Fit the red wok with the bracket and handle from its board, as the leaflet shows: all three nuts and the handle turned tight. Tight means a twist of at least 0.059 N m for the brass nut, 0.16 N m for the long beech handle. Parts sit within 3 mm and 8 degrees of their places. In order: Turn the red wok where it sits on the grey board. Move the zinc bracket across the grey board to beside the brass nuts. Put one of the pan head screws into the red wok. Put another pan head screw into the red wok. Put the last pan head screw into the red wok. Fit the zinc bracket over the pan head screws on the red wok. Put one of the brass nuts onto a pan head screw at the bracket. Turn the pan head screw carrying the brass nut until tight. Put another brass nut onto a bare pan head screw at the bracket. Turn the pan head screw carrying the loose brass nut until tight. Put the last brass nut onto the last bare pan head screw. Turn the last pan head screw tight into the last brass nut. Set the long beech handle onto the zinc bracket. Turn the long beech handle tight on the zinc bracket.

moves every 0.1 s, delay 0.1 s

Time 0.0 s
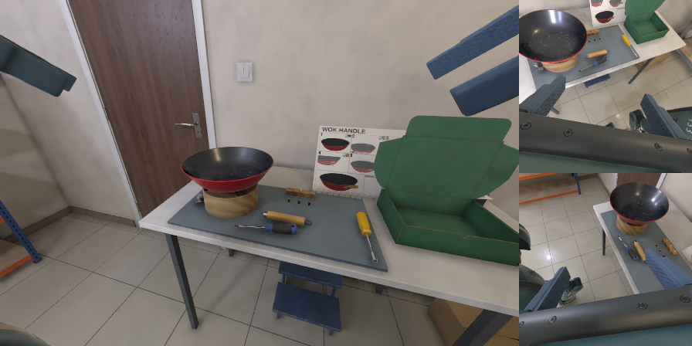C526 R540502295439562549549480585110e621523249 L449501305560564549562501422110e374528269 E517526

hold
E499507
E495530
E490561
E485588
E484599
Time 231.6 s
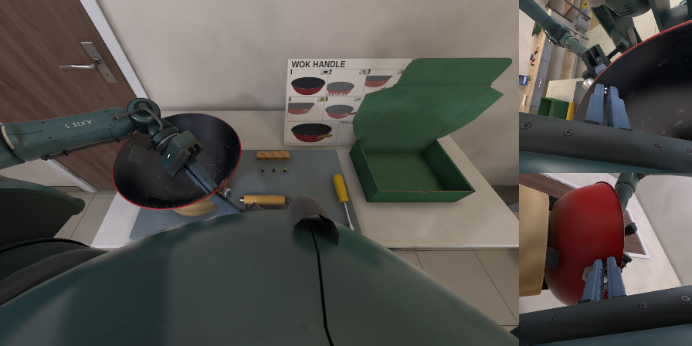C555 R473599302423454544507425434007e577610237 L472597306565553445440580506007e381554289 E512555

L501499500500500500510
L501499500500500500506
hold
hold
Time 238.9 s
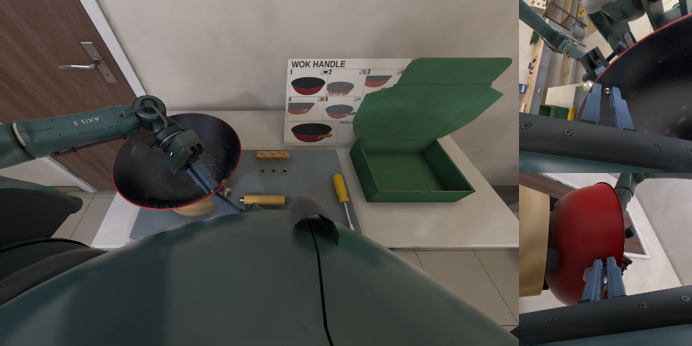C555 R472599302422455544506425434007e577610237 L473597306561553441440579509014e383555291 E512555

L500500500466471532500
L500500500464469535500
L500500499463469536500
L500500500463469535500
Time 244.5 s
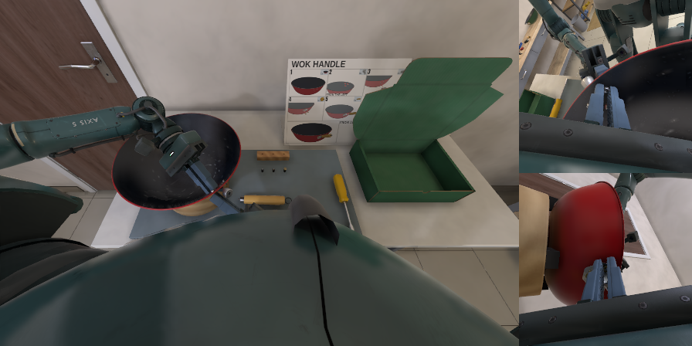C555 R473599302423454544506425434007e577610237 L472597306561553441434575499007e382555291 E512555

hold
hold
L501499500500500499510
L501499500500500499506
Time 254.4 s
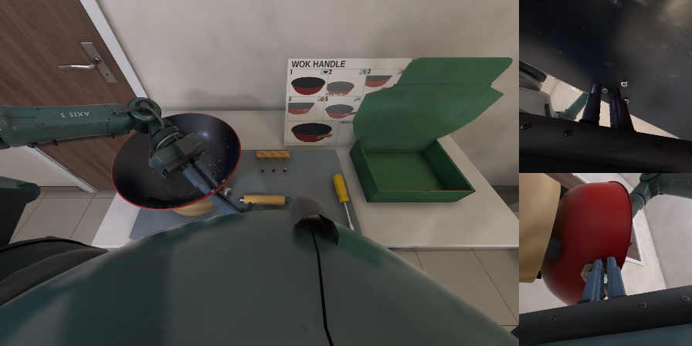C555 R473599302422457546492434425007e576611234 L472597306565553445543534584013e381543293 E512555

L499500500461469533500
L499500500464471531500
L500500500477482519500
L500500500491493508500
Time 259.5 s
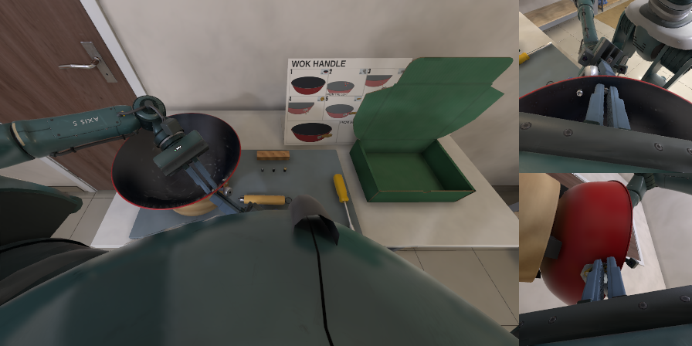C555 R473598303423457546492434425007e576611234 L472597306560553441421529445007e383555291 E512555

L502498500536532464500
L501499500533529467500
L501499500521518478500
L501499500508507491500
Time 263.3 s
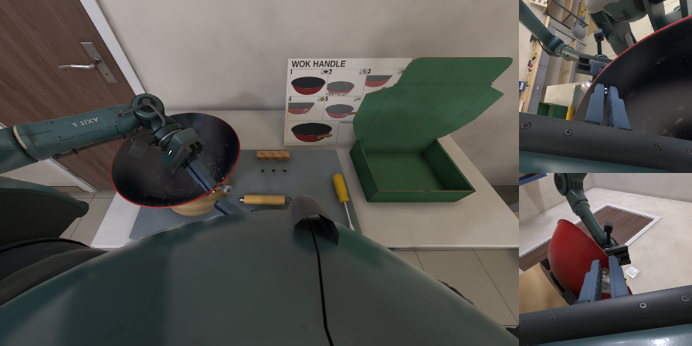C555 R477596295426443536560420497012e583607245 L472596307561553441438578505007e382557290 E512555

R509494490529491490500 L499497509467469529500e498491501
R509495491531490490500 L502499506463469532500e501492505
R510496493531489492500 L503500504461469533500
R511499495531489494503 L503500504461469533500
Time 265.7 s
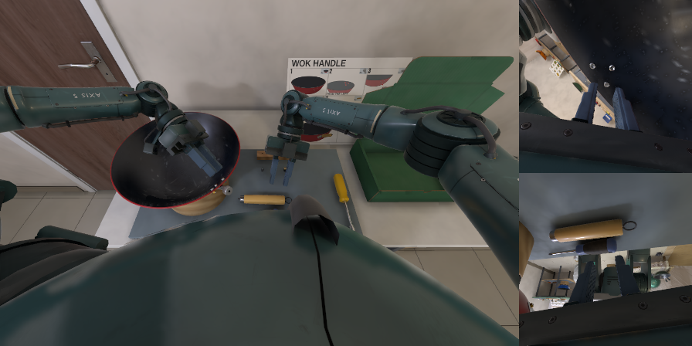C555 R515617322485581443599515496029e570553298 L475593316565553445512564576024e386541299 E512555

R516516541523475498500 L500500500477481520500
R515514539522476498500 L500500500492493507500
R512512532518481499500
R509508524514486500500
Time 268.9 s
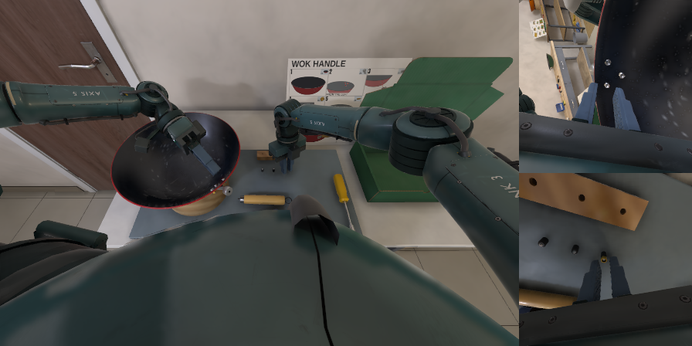C555 R525635346509598485587500549015e564553299 L475593316565553445472583547024e386539300 E512555

hold
R500500500500500500486
hold
hold
hold
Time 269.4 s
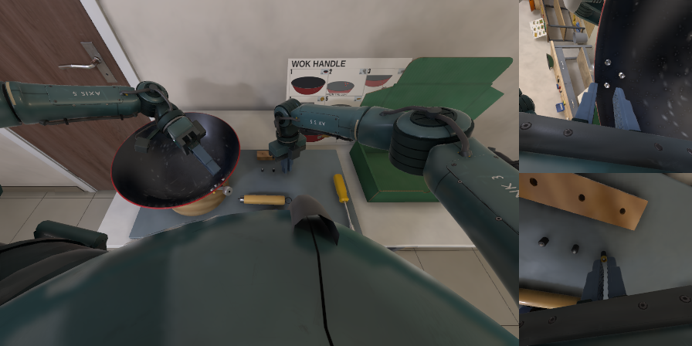C555 R525635346509598485587500549007e564553299 L475593316565553445472583547024e386539300 E512555

hold
hold
R500500500500500500510
R500500500500500500508
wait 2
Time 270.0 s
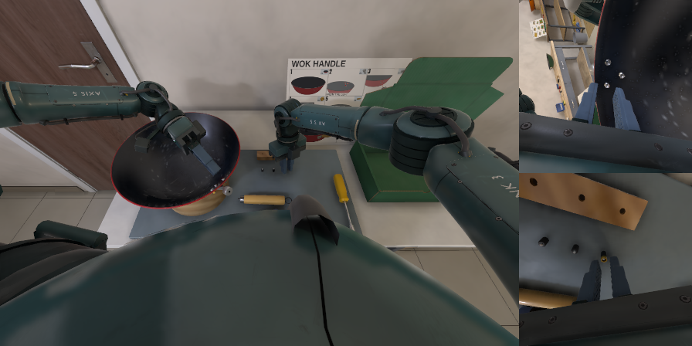C555 R525635346509598485587500549015e564553299 L475593316565553445472583547024e386539300 E512555

hold
R499500501
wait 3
R500500500500500500485
hold
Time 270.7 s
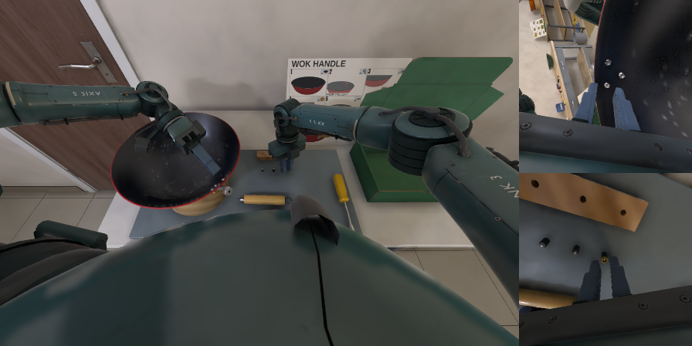C555 R525635346509598485587500549015e563553299 L475593316565553445472583547024e386539300 E512555

hold
hold
R500500500
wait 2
R500497500
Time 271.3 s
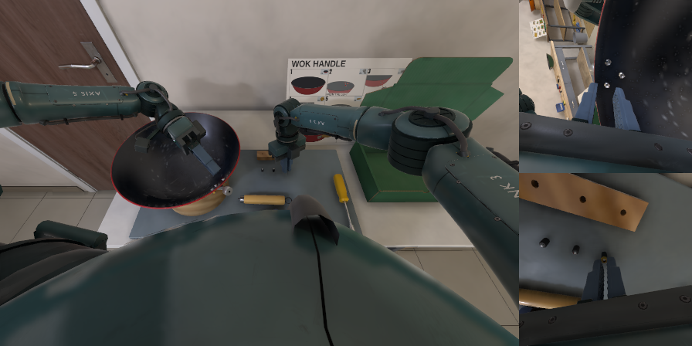C555 R525635346509598485587500549007e563553299 L475593316565553445472583547024e386539300 E512555

R500493500499501500500
R499482497497503502500
R497474492495506504500
R493475483489514507500
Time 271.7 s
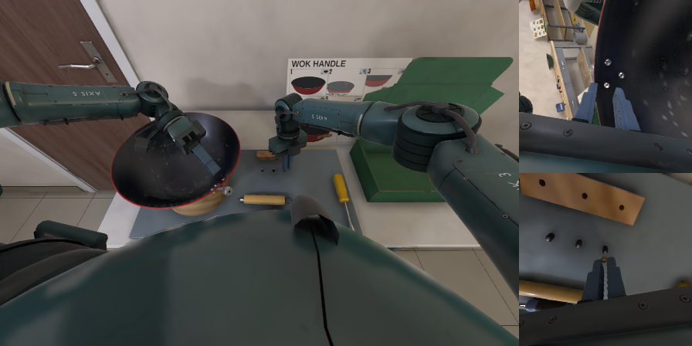C555 R525629345506598482589503546007e565551299 L475593316565553445472583547024e387539300 E512555

R489481474483521511500
R488484471479523513500
R487484470478523514500
R486483472478523514500
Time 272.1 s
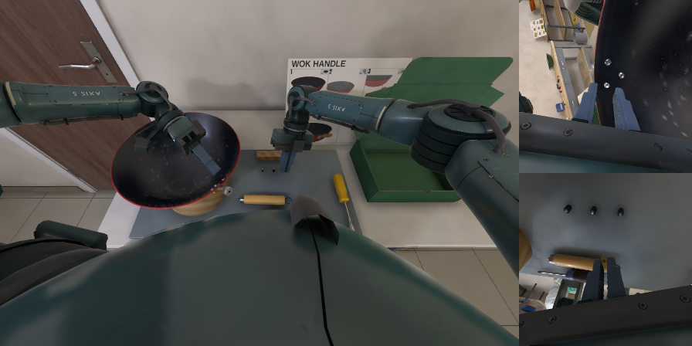C555 R520621334482590460596526514007e572551298 L475593316565553445472583547024e386539300 E512555

R486483474478523514500
R487483476477522514500
R488483478476520514500
R488482479475520514500
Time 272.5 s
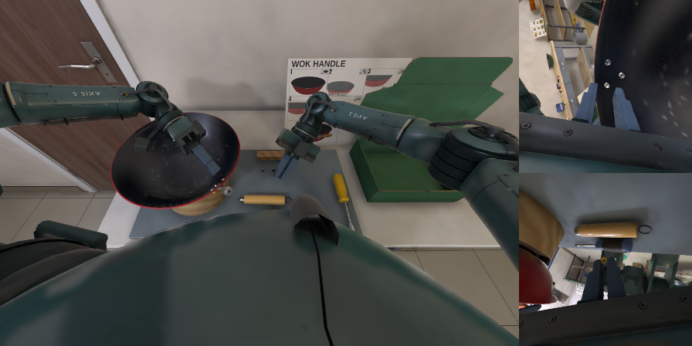C555 R514614323449566446586543471007e582558294 L475593316565553445472583547024e386539300 E512555

R488482481475519514500
R489483483475518513500
R490483485474517513500
R490483487473517513500e515521480
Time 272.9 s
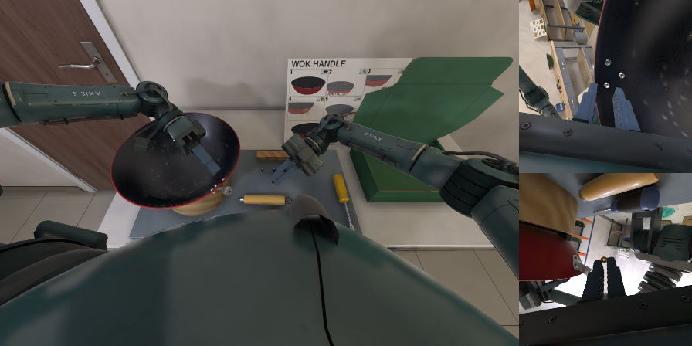C555 R508606315423532445563540434007e591567286 L475593316565553445472583547024e386539300 E512555

R490484488472516514500
R491485490473515514500
R491486491472514513500
R491486492472514513500
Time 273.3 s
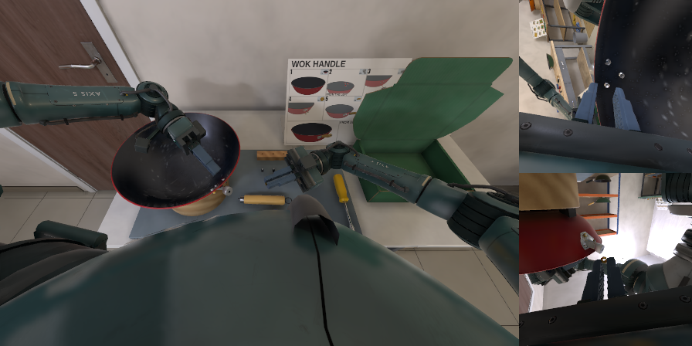C555 R504599310408494460538518409007e597577276 L475593316565553445472583547024e386539300 E512555

R491487493471514513500
R491489494471513513500
R491491495471513513500
R492493496471512513500
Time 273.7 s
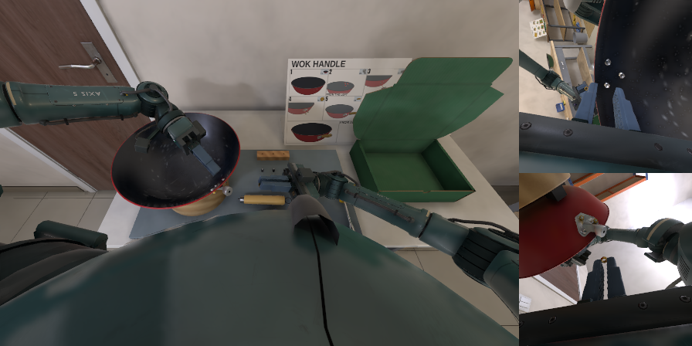C555 R500594307407464489519482404007e600587264 L475593316565553445472583547024e386539300 E512555

R493495497471511513500
R492497498470510514500
R492500499470509514500
R492503500471508516500
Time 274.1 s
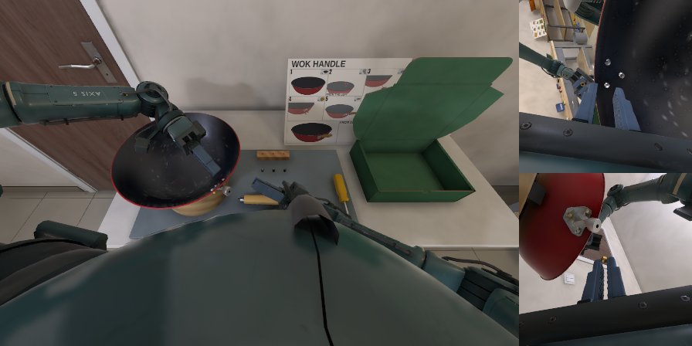C555 R497592306417448523512444418007e598597249 L475593316565553445472583547024e386539300 E512555

R492506502472507517500
R491509504473507519500
R491511505475507519500
R493510504480506516500
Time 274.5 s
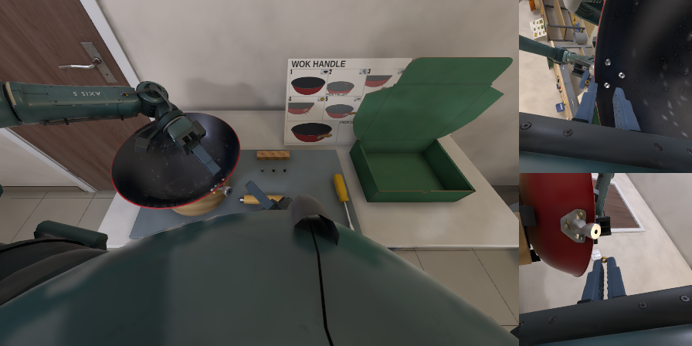C555 R493595308436444553524420445007e588607235 L475593316565553445472583547024e386539300 E512555

R495508503485504512500
R498505501492502506500
hold
R500500500500500500500
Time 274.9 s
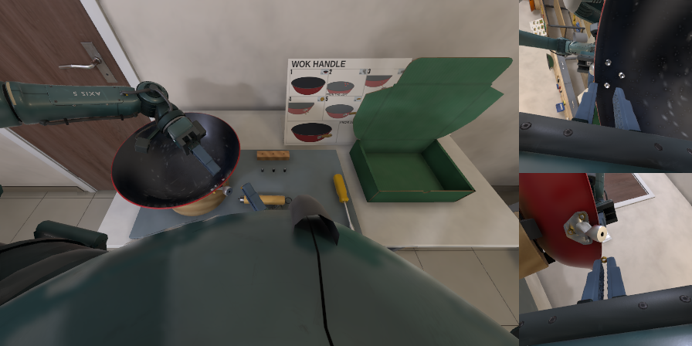C555 R491597309447447566534415459007e579611227 L475593316565553445472583547024e387539300 E512555

hold
R499500500 L500500500500500500489
R496501501 L502502499
R492502502500499501500 L505504498499500500482
R487503504500499502500 L506505496
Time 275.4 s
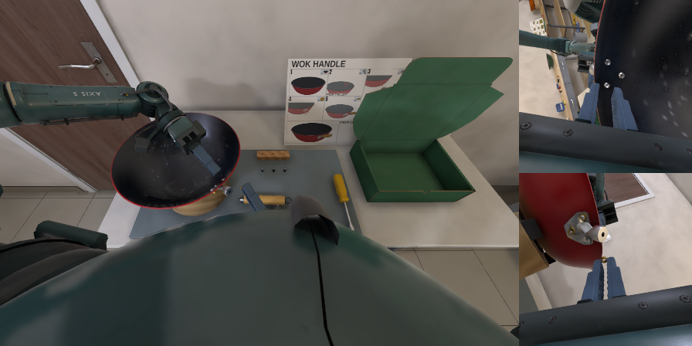C555 R491598309447447566534415459007e578611227 L475594316565553445472583547015e387539300 E512555

R484504505499499503500 L505505497
R485503505499499502500 L503504498
R487501505500499501500
R490499504 L500500500
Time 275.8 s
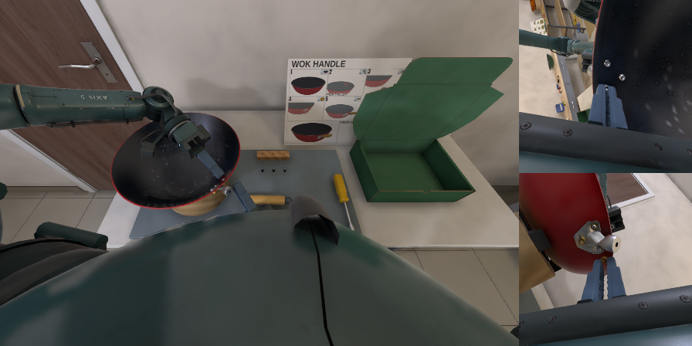C555 R485599311448445566538416460007e572612231 L477596315565553445472584547002e388540301 E512555

R494498503
R497499502
R498499501
R498499501
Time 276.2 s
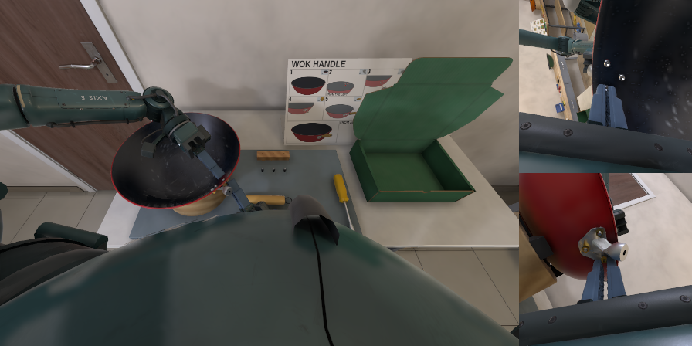C555 R482598312448445565538417460007e570613232 L477596315565553445472584547002e388540301 E512555

R498499502
R498499502
hold
hold
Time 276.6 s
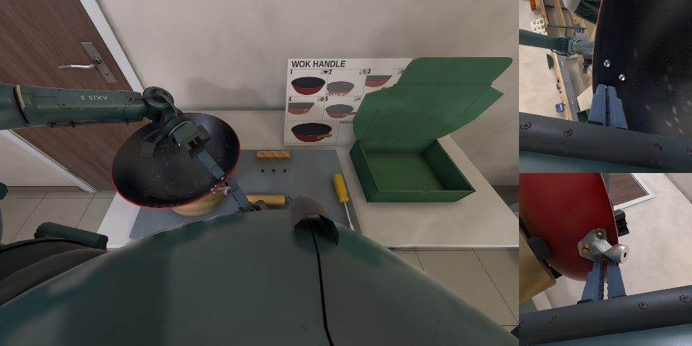C555 R481598313448445565538417460007e569613233 L477596315565553445472584547002e388540301 E512555

L500500500500500500515
hold
hold
hold
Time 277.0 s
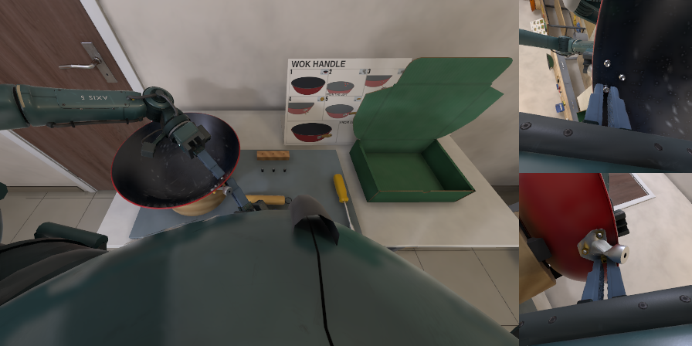C555 R481598313448445565538417460007e569613233 L477596315565553445472584547013e388540301 E512555

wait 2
L500501499
L502502498
L502503498500499500497
L502502498500499500497
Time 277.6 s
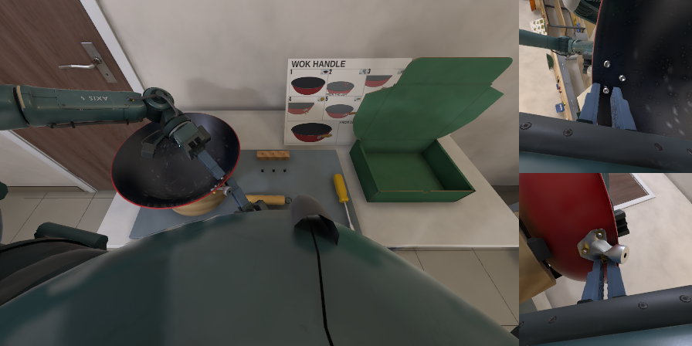C555 R481598313448445565538417460007e569613233 L477596314565553445472584547017e388540301 E512555

L502501498
L502501499500499500500
L501501499
L500500500500500500500
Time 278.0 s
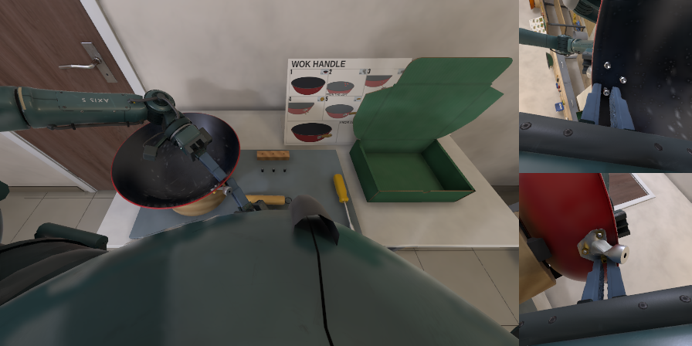C555 R481598313448445565538417460007e569613233 L478597314565553446471584546014e388540301 E512555

hold
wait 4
L498499501
L496499501
hold
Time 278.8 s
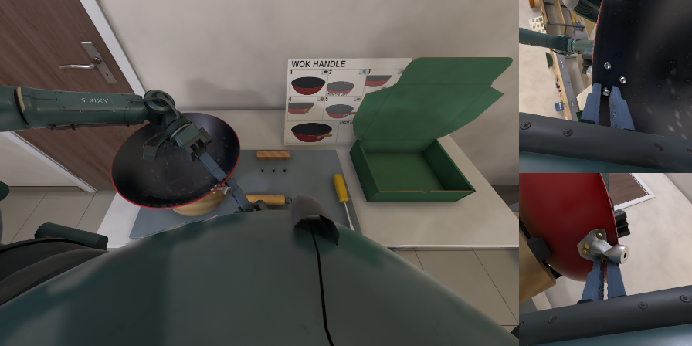C555 R481598313448445565538417460007e569613233 L478596314565553446471584546014e387540301 E512555

L499500501500500500486
hold
L500500500
hold
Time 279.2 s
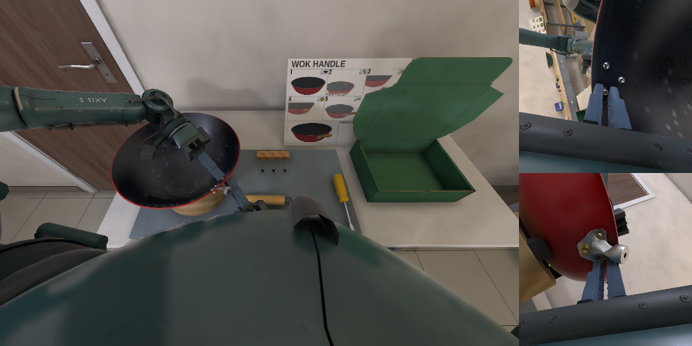C555 R481598313448445565538417460007e569613233 L477596314565553446471584546008e387540301 E512555

L500500500503502498500
L500500500516513487500
L500500500531525475500
L501500500537530469500
